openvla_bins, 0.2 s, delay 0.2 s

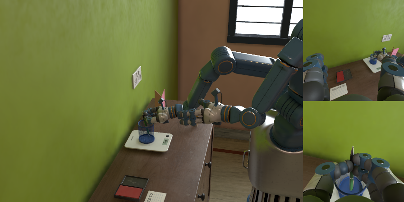R -23 82 1757, -97 19 14, 5 -44 90, 0, tips 0 -12 108, 16 8 111, -15 8 112. L 156 32 1290, -82 -10 57, 56 -39 73, 115, tips 0 72 116, 15 -71 117, -15 -71 117. Camera 1790, -3 -90 -44

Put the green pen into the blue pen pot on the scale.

129 128 127 128 128 128 2 128 126 128 128 131 127 128 130 129 128 128 128 128 128 128 255 128 128 128 128 128 128 128 128 128
